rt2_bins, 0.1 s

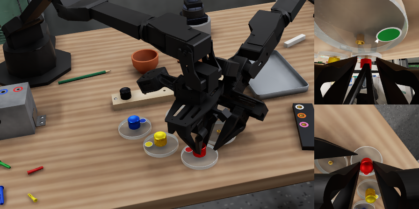R 527 -125 752, 0 0 -100, 75 -67 0, 24. L 509 -103 742, 52 -63 -57, 77 63 0, 36. Camera 1090 -263 1258, -81 10 -57, 18 98 -9

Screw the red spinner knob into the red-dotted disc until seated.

0 128 128 128 128 128 161 106 128 128 128 128 128 128 116
